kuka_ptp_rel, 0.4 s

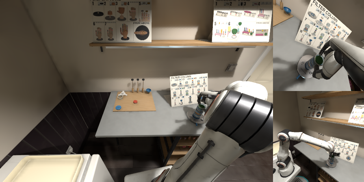R joints 60 12 99 22 54 -79, 454 -456 1029, 1 -1 -100, 96 -26 1, 31, tips 22 31 160, 23 102 160, 9 64 89, -15 61 79, -31 59 73. Torso joints 469. Base. Camera 27 140 1553, 81 -14 -57, -17 -99 0

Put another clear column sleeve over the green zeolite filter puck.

PTP_REL {A1 0.03, A2 -0.15, A3 -0.07, A4 -0.18, A5 0.23, A6 0.08}
GRIP(31.8)
SET_thumb({thumb_x -0.3, thumb_y -8.1, thumb_z 3.3})
SET_index({index_x -0.8, index_y 7.4, index_z 3.8})
